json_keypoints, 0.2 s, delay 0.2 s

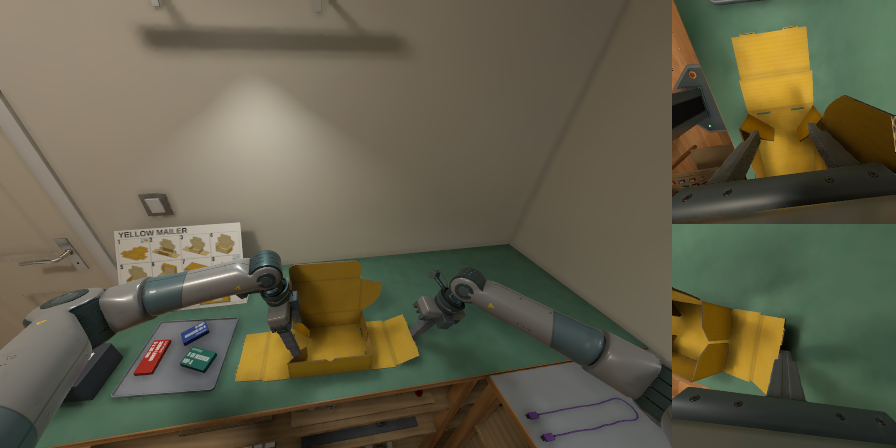R 559 -251 25, 9 35 -93, 11 -93 -34, 0. L 533 101 79, 2 -18 -98, 100 9 0, 89. Base. Camera 142 -5 686, 86 -2 -52, -2 -100 0
{"right": {"points": [547.8, -293.4, 137.0, 557.5, -241.9, 28.6, 559.7, -260.6, 21.8]}, "left": {"points": [531.5, 122.5, 196.6, 587.5, 106.2, 78.5, 479.2, 96.6, 78.5]}, "base": [0.0, 0.0, 0.000]}

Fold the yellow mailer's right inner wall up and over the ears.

{"right": {"points": [549.8, -287.8, 135.5, 556.3, -217.9, 37.7, 558.9, -235.0, 27.6]}, "left": {"points": [530.6, 122.1, 183.1, 586.5, 106.1, 64.8, 478.0, 96.7, 65.0]}, "base": [0.0, 0.2, 0.001]}
